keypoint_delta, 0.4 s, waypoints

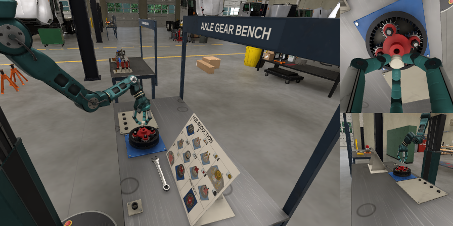R -147 555 890, 0 100 0, -84 0 54, 26, tips 0 -21 153, 19 11 152, -18 10 153. Base. Camera 708, 1 49 87, 100 -2 0

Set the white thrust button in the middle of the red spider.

R499530499488500508513500492t500505498i493496498m507495497 B500500500
